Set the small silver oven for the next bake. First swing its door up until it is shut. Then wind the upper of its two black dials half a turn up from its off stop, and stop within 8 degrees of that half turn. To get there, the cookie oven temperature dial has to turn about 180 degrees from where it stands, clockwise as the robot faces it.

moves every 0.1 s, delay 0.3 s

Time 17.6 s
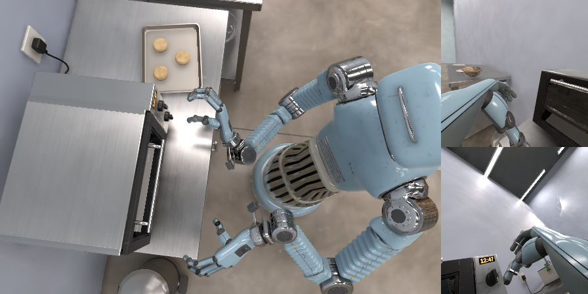C578 R473729329401500512509431572060t517551628i525627628m507627628r489627623l473630607e565770348 L482732228440570539561509579108t516477626i525345628m506345627r489344622l472344603e580746199

hold
hold
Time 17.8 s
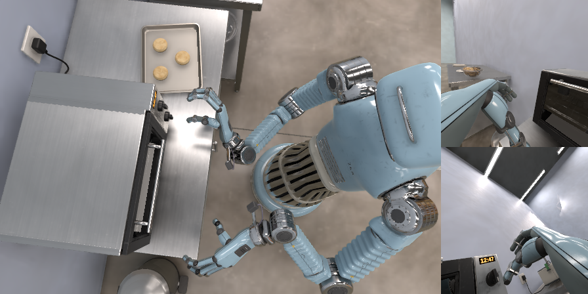C578 R473729329401500513509431572060t517551628i525627628m507627628r489627623l473630607e565770348 L481732228440570538561509579108t516477626i525345628m506345627r489344622l472344603e580746199

R500501500
hold
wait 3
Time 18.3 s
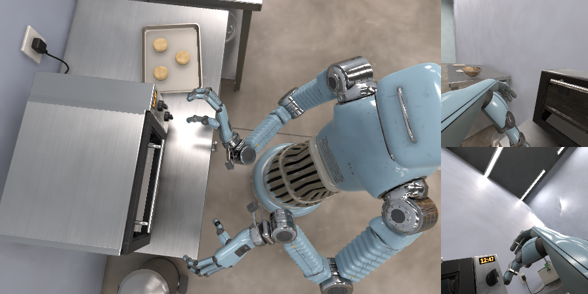C578 R472729329401500513509431572060t517551628i525627628m507627628r489627623l473630607e565770348 L481732228440570538561509579108t516477626i525345628m506345627r489344622l472344603e580746199

hold
hold
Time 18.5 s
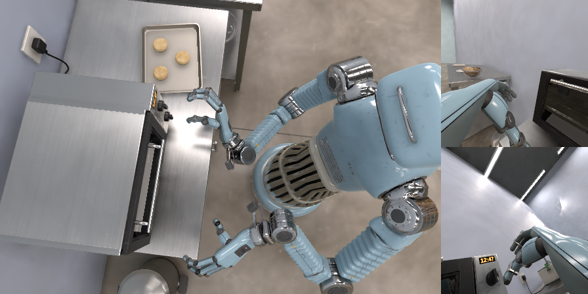C578 R473729329401500513509431572060t517551628i525627628m507627628r489627623l473630607e565770348 L481732228440570538561509579108t516477626i525345628m506345627r489344622l472344603e580746199

hold
hold
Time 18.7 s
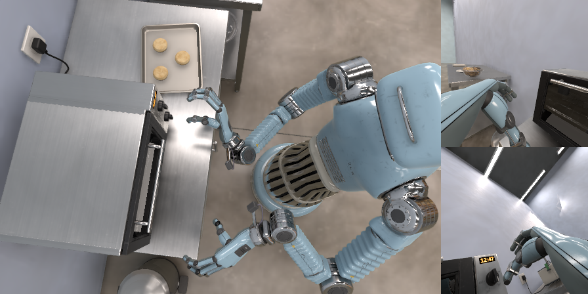C578 R473729329401500513509431572060t517551628i525627628m507627628r489627623l473630607e565770348 L481732228440570538561509579108t516477626i525345628m506345627r489344622l472344603e580746199

hold
hold
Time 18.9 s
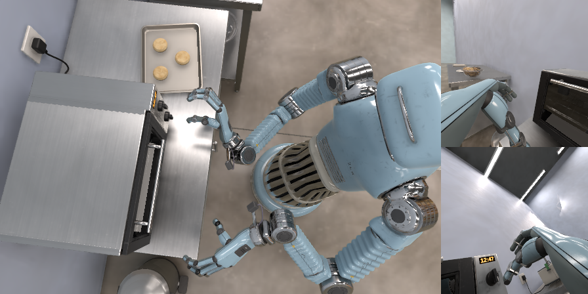C578 R473729329401500513509431572060t517551628i525627628m507627628r489627623l473630607e565770348 L481732228440570538561509579108t516477626i525345628m506345627r489344622l472344603e580746199

hold
hold
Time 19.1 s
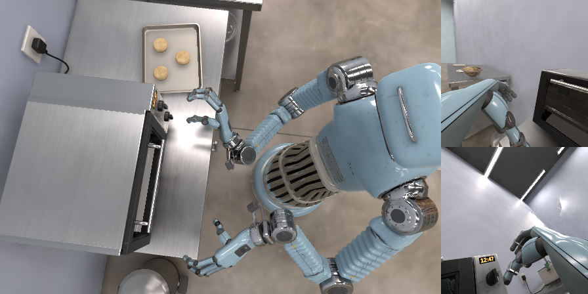C578 R473729329401500513509431572060t517551628i525627628m507627628r489627623l473630607e565770348 L481732228440570538561509579108t516477626i525345628m506345627r489344622l472344603e580746199

done
